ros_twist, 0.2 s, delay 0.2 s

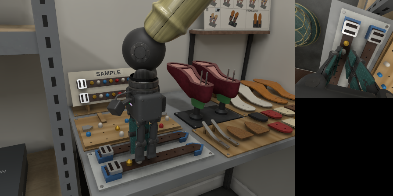R 673 30 40, 0 0 -100, 100 -4 0, 21. Camera 291 218 325, 83 -43 -35, -45 -89 2

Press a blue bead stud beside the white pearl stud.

twist: {linear: {x: 0.215, y: 0.088, z: 0.005}, angular: {x: 0.00, y: 0.00, z: 0.00}}
gripper: {position: 0.021}
